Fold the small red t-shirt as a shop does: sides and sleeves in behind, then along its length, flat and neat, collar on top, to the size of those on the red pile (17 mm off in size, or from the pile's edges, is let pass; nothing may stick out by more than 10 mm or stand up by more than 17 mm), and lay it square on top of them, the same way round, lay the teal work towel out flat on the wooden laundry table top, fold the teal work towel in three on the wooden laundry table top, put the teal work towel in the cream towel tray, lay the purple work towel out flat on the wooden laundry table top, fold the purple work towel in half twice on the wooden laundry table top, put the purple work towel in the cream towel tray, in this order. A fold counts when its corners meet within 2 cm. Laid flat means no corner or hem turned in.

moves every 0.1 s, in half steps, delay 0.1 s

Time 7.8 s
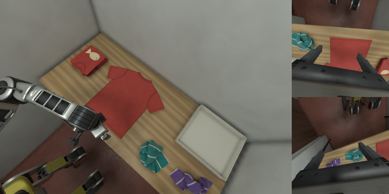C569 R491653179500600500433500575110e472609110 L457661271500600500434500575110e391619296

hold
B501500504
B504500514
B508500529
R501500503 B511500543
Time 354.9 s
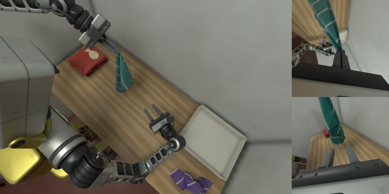C569 R513667298449531580584500554039e500697218 L479611336570567476568447551002e368580349

hold
hold
hold
hold
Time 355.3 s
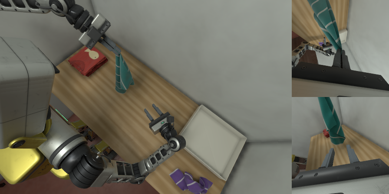C569 R513667298449531580584500554039e500697218 L479611336570567476568447551002e368580349

hold
hold
hold
hold
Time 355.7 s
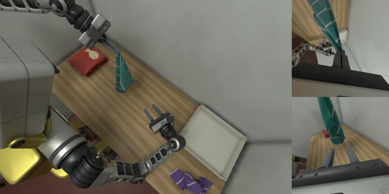C569 R513667298449531580584500554039e500697218 L479611336570567476568447551002e368580349

hold
hold
hold
hold
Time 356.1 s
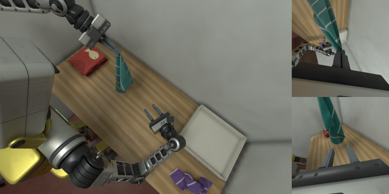C569 R513667298449531580584500554039e500697218 L479611336570567476568447551002e368580349

hold
hold
hold
hold
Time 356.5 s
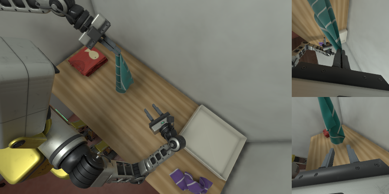C569 R513667298449531580584500554039e500697218 L479611336570567476568447551002e368580349

hold
hold
hold
hold
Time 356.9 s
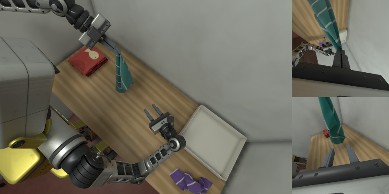C569 R513667298449531580584500554039e500697218 L479611336570567476568447551002e368580349

hold
hold
hold
hold
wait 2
